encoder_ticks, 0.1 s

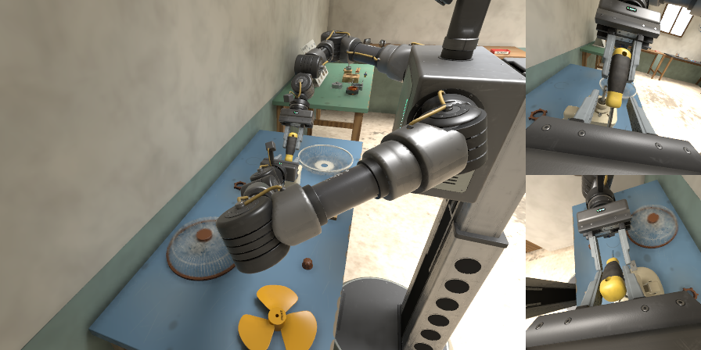R joints 96 35 -99 123 -41 3 -91, 440 -36 281, -1 66 -75, 100 0 -1, 33. L joints 71 41 -105 114 2 13 -118, 440 2 247, 0 -98 -18, -100 0 0, 50. Torso joints 750. Base. Camera 206 800 728, 32 -78 -55, -93 -36 -3
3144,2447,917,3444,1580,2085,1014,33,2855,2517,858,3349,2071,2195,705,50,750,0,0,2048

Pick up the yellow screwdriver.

3144,2447,918,3445,1581,2085,1015,20,2857,2535,858,3355,2069,2206,704,50,750,0,0,2048
